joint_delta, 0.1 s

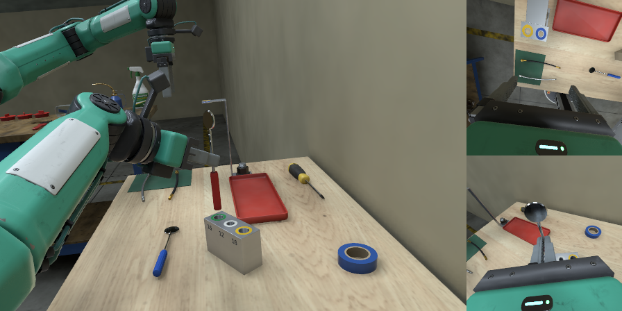R joints 72 34 -78 124 -154 60 -120, 587 17 180, 71 54 -45, 60 -80 0, 3. L joints 130 67 -114 111 109 -97 42, 498 384 272, 0 0 -100, 0 -100 0, 110. Torso joints 612. Camera 591 -562 353, 6 96 -28, 99 -9 -8

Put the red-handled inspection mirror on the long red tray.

R502500501499502500499497
